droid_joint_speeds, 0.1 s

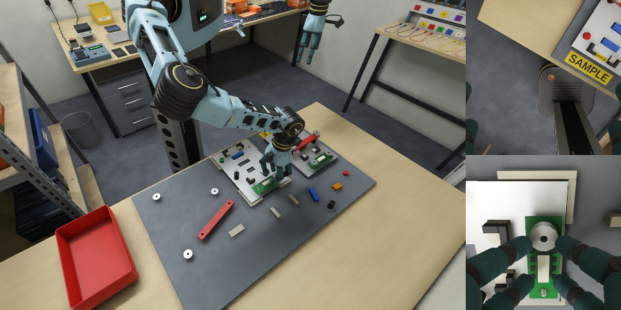R joints 67 43 -100 84 73 -68 76, 468 -244 81, -5 -8 -100, 87 -49 0, 17, tips 19 -16 131, 19 17 132, -19 16 131, -19 -16 131. L joints 96 52 -97 113 -87 87 -29, 436 183 315, 0 0 -100, 0 -100 0, 112, tips 19 66 131, 19 -66 131, -19 -66 131, -19 66 131. Torso joints 867. Base. Camera 550 -733 716, -29 60 -75, 91 42 -1

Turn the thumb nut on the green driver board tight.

[0.10, -0.04, -0.15, -0.06, -0.02, 0.22, -2.21, 0.86, 0.000, 0.000, 0.000, 0.000, 0.000, 0.000, 0.000, 0.000, 0.000, 0.000, 0.000, 0.000, -0.01, 0.00, -0.01, 0.00, -0.01, -0.01, 0.00, 0.00, 0.000, 0.000, 0.000, 0.000, 0.000, 0.000, 0.000, 0.000, 0.000, 0.000, 0.000, 0.000, 0.006, 0.000, 0.000, 0.00]
